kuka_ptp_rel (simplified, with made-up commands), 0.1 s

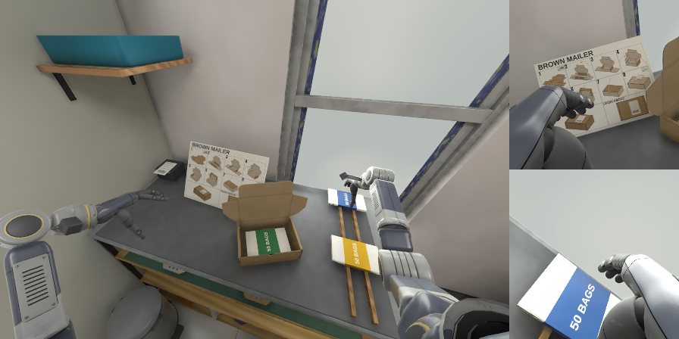R joints 44 55 -28 46 25 -60 -3, 630 -519 914, 0 0 -100, 93 -36 0, 96, tips 15 -21 118, 21 115 119, 4 115 121, -13 116 117, -28 112 96. L joints 59 35 -28 102 74 -93 -14, 472 261 1079, 10 -52 -85, -89 34 -31, 96, tips 15 12 123, 21 -106 124, 4 -106 125, -12 -107 121, -28 -105 102. Torso joints 637. Base. Camera 119 -10 1510, 78 -9 -62, -11 -99 0

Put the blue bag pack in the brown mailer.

R: PTP_REL {A1 -1.82, A2 2.08, A3 0.48, A4 -6.49, A5 0.05, A6 3.76, A7 0.26}
